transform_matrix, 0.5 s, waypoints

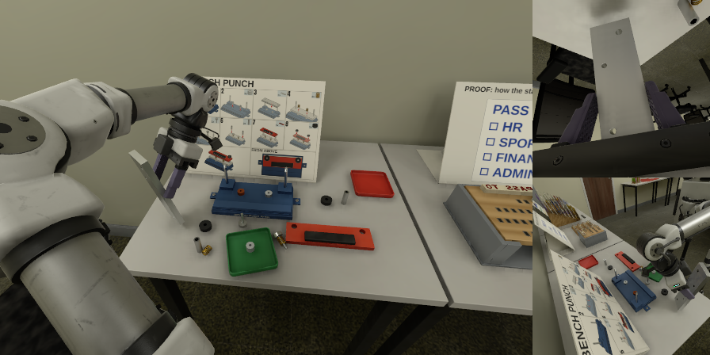R 656 277 136, -46 39 -79, -64 -77 0, 58. Base. Head 5 40. Camera 255 7 515, 76 6 -64, 8 -100 0
matrix: 0.610 -0.642 -0.465 0.656 -0.509 -0.767 0.391 0.277 -0.607 -0.002 -0.795 0.136; gripper: 0.058
base: 0.000 0.000 0.000
head: 0.080 0.699

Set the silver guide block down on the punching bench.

matrix: 0.822 -0.542 -0.175 0.653 -0.530 -0.841 0.113 0.282 -0.208 0.000 -0.978 0.125; gripper: 0.045
head: 0.079 0.699
